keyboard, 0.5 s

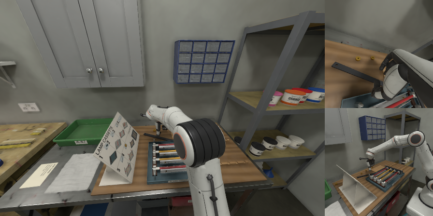R -3 588 696, 0 100 0, 47 0 88, 24, tips 24 35 154, 23 99 157, 9 62 105, -14 57 94, -30 55 84. Base. Head -5 28. Camera 680, 0 46 89, 100 0 0

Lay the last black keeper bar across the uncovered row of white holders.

> a32 f46 w20 q8 x1
